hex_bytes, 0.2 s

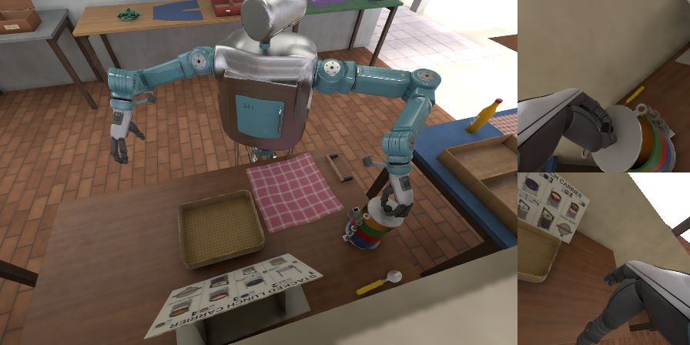R -434 588 567, -1 100 0, -23 0 -97, 96, tips 15 -12 123, 21 106 124, 4 106 125. L 428 660 373, 1 100 0, -33 0 94, 17, tips 15 -30 124, 22 -60 126, 4 -62 125. Base. Camera 1664, 1 79 62, 100 -1 0

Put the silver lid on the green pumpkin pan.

800800800800800800000800800800800800800800800800800800800800800800FB680D7F57F68008008007FB8157F4800800800
